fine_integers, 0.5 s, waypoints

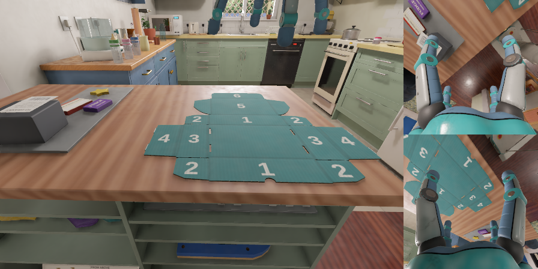R 460 -90 1106, 10 0 -99, 0 100 0, 126, tips 0 -73 123, 72 0 123, 0 72 123, -72 0 123. L 469 285 1163, 13 0 -99, 0 -100 0, 126, tips 0 73 123, 73 0 123, 0 -73 123, -73 0 123. Base. Head 0 31. Camera 166 -1 1111, 85 0 -52, 0 -100 0
46040,-8997,110635,27,30383,2,12610,0,-7260,12320,7240,0,12327,0,7241,12326,-7239,0,12327,46880,28545,116303,-31339,63,-1979,12610,0,7272,12312,7280,0,12308,0,-7277,12310,-7278,0,12309,0,0,0,14,5481

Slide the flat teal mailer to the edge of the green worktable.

58176,-21667,102530,112,27630,22,12610,0,-7253,12323,7235,0,12329,0,7235,12329,-7235,0,12329,58653,18400,106087,-30654,220,-7541,12610,0,7273,12311,7281,0,12308,0,-7278,12309,-7280,0,12308,-2,-2,6,14,5479
